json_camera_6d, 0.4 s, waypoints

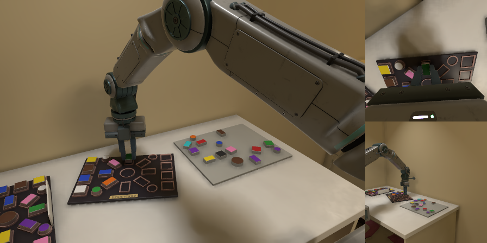R -163 102 778, 0 90 44, 100 -4 8, 19. Base. Camera 469, -1 -89 -45
{"arm": {"position": [-0.163, 0.102, 0.778], "rotation": [-0.085, -0.434, 0.897, 0.996, -0.039, 0.076], "gripper": 0.019}, "base": [0.000, 0.000, 0.000]}

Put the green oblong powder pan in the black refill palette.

{"arm": {"position": [-0.163, 0.109, 0.781], "rotation": [-0.085, -0.435, 0.897, 0.996, -0.038, 0.076], "gripper": 0.014}, "base": [0.000, 0.000, 0.000]}
